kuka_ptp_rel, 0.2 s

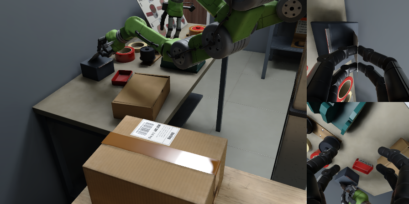R joints -2 -28 81 77 117 151 -11, 483 -187 212, 26 0 -97, -62 76 -17, 72, tips 19 -44 146, 18 44 146, -18 44 147, -18 -44 147. L joints -25 23 23 52 145 53 11, 760 -54 143, 83 -11 -55, 55 -7 83, 0, tips 18 3 145, 18 -6 145, -18 -5 146, -18 4 146. Torso joints 789. Base. Camera -40 948 665, 40 -73 -55, -89 -45 -5

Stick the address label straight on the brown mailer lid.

R: GRIP(72.7)
L: PTP_REL {A1 0.39, A2 1.99, A3 1.00, A4 -1.06, A5 0.79, A6 2.94, A7 -2.62}
